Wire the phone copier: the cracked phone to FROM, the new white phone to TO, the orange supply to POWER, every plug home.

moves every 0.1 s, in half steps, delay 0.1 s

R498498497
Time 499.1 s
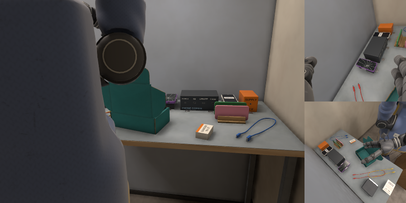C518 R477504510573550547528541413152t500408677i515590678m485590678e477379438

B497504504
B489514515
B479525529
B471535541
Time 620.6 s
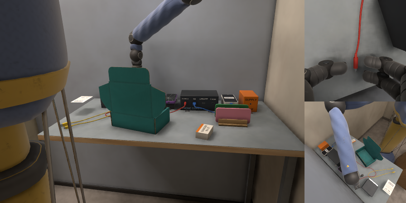C518 R476590555500600500425500566028t500474658i515524660m485525660e542453484

hold
hold
R501496497
R501496497
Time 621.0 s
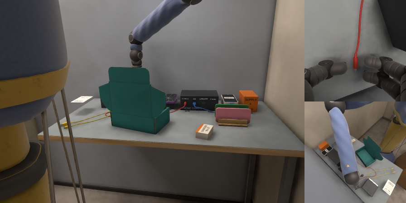C518 R476590555500600501425499566028t500474658i515524660m485525660e542453484

hold
hold
R496506498
R493516497t500502499i500498499m500498499
R493522497497500499500t500501500i500499500m500499500
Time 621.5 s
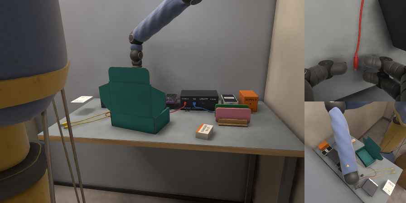C518 R476591555500600501424499566028t500474658i515524660m485524660e541454484

R495522496t500502499i500497499m500498499
R497518495500502500500t500505498i500495498m500496498
R498512497t500499500i500500501m500500501
R499506498t500499501i500501501
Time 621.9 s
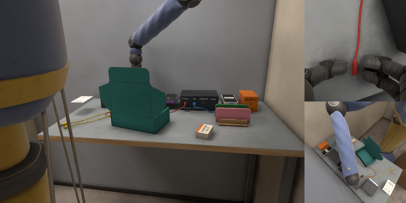C518 R476596554500600499425500566021t500478657i515521659m485522659e540457485

R497504499t500498502
R498502497
Ri500501500
hold
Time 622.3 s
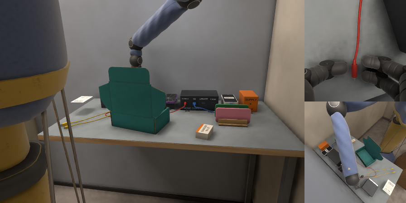C518 R475597555500600500425500566024t500476658i515522660m485522660e539457485

hold
Rt500505500i500495500m500495500
hold
Rt500505500
Rt500503500i500495500m500495500
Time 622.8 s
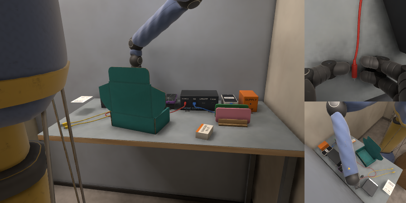C518 R475597555500600500425500566016t500480658i515518660m485519660e539457485

Rt500503500i500495500m500495500
Rt500503500i500495500
R499498498t500503500i500495500m500495500
Rt500504500i500495500m500496500
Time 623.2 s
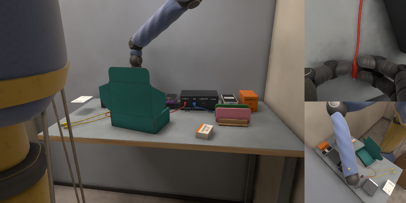C518 R475597555500600500425500566008t500483659i515513660m485514660e539457485

Rt500504500i500495500m500495500
Rt500499500i500495500m500501500
Ri500495500m500501500
Rt500506497i500496498m500495498
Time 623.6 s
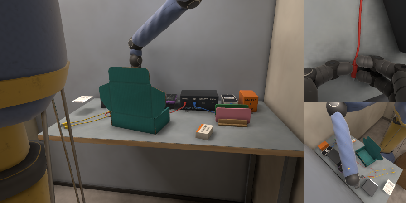C518 R475597555500600500425500566005t500483659i515509661m485513660e539457485

Rt500512494i500492495m500490496
Rt500517490i500489492m500487493
Rt500514492i500489494m500488494
Rt500511494i500491495m500490495
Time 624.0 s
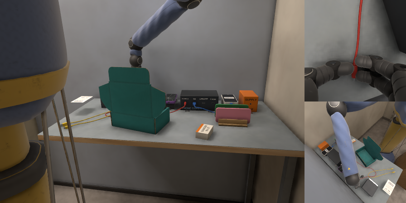C518 R475597555500600500425500566001t500486658i515509660m485512660e539457485

Rt500509496i500493496m500491496
Rt500507497i500494497m500493497
Rt500504498i500496498m500495498
R500494496t500503499i500498499m500496499
R500488496
R499480498i500497498e499490503
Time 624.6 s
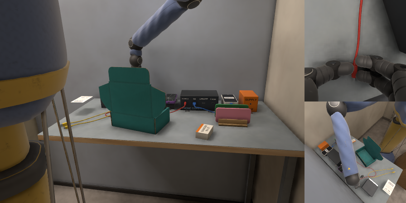C518 R475597554500600500425500566003t500486658i515509661m485512661e540457485

R499472498
R497466499
R498464497
R499470498
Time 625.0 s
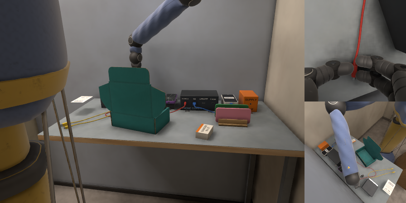C518 R475592555500600500425500566003t500486659i515510661m485512661e541454485

R499484498
R499494498
hold
hold
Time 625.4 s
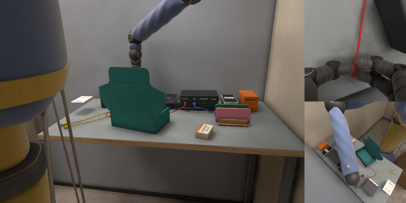C518 R475589555500600500425500566003t500486659i515510661m485512661e541453484

hold
R504492488500504500500
R510486478500510500500
R517482466500514500500
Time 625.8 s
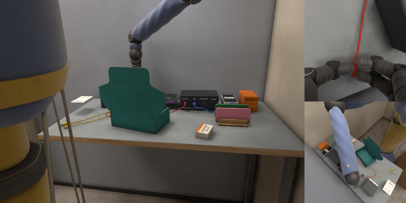C518 R476588553500600500427500568003t500486659i515510661m485512661e542453483

R522478456500518500500
R532472441499528498500
R539464425499536498500e552480447
R544462410500540500500e562476432
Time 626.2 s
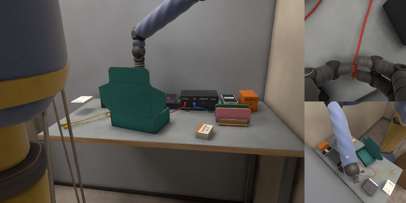C518 R483582541500600500443500582003t500486659i515510661m485512661e553449473

R548462403500542500500
R551466396500542500500
R551470396500540500500
R556472400498538501500
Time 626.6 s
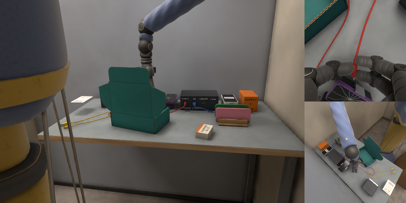C518 R493576522500600501467499594003t500486659i515510661m485512661e565446459

R563474408497536499500
R579478422497530499500
R592482439498522501500
R603484454498516501500
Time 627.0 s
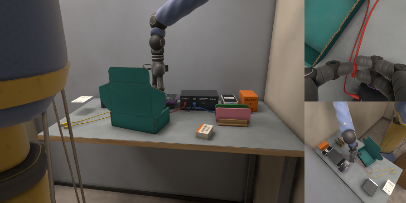C518 R512571502500600500493500600003t500486659i515510661m485512661e579438432

R607486460500514500500e534478409
R607486465500512500500e527482411
R608486467499510498500e523482415
R611486467499508498500e519482420
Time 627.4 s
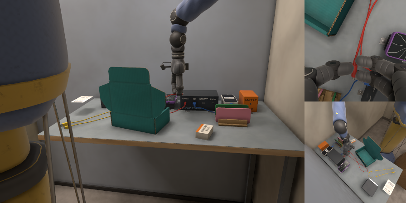C518 R533569495500600500502500600003t500486659i515510661m485512661e584435416

R609488471
R612492476500498500500
R614492480500492500500
R614492484502488499500e503490463
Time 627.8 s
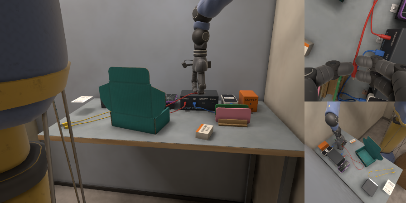C518 R561567489499600499501501600003t500486659i515510661m485512661e588429398

R614494487501486497500e504496467
R614494487501484497500
R612494488500482500500
R614494487500480500500
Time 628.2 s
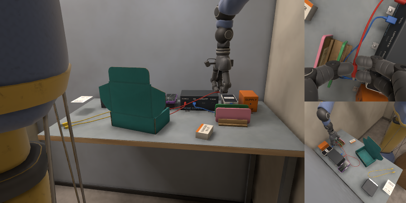C518 R583567487500600500491500600003t500486659i515510661m485512661e588428392

R612496488501474497500e500496500
R598502487501458497500
R580510489502440499500
R560514491502430499500
